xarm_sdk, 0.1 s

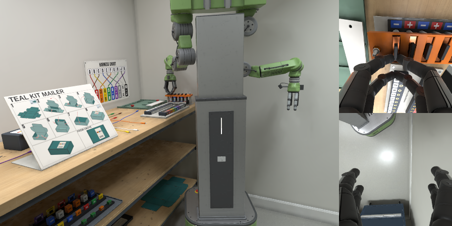R 40 -479 37, 0 0 -100, 89 -46 0, 126, tips 18 -74 147, 18 74 147, -18 74 147, -18 -74 147. L 440 311 100, -16 3 -99, -31 -95 2, 2, tips 18 8 147, 18 -9 147, -18 -6 146, -18 5 146. Base. Camera -1508 200 370, 97 6 -22, 5 -100 -5
right.set_servo_cartesian([40.0, -479.1, 36.7, -179.9, -0.1, 62.4])
right.set_gripper_position(850)
right.move_thumb(18.4, -73.8, 146.7)
right.move_index(18.4, 73.7, 146.7)
right.move_middle(-18.4, 73.7, 146.7)
right.move_ring(-18.4, -73.7, 146.7)
left.set_servo_cartesian([439.9, 311.2, 100.3, 178.8, 9.1, -18.3])
left.set_gripper_position(10)
left.move_thumb(18.3, 8.2, 146.7)
left.move_index(18.4, -9.3, 146.7)
left.move_middle(-18.4, -6.4, 145.5)
left.move_ring(-18.4, 5.2, 145.9)
base.move(0.0, 0.0, 0.0)

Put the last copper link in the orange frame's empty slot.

right.set_servo_cartesian([40.1, -479.0, 36.7, -179.9, 0.0, 62.4])
left.set_servo_cartesian([439.9, 311.3, 100.2, 178.8, 9.1, -18.3])
left.set_gripper_position(20)
left.move_thumb(18.3, 8.9, 146.5)
left.move_index(18.4, -10.8, 146.7)
left.move_middle(-18.4, -8.0, 145.6)
left.move_ring(-18.4, 6.8, 145.9)
base.move(-0.1, 0.0, 0.0)
